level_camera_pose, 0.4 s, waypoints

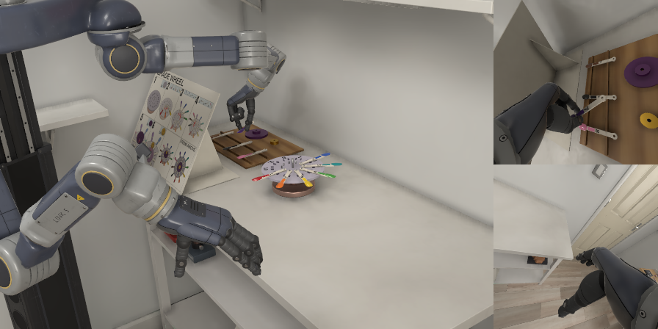R -81 487 725, 8 99 10, 100 -9 4, 96, tips 15 -12 123, 21 106 124, 4 106 125, -13 107 122, -28 104 102. L -52 596 1632, 1 99 -16, 93 -7 -36, 0, tips 15 -37 125, 16 -57 126, 6 -44 68, -9 -40 61, -20 -39 55. Base. Camera 1496, -3 41 91, 100 7 0
R480622431508599510600491504096t500500500i500500500m500500500r500500500l500500500 L487649658501599484593493464000t500500500i500500500m500500500r500500500l500500500 B500500500

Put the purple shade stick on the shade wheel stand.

L498645635511598485599490506000t501493498i501507498l500499500
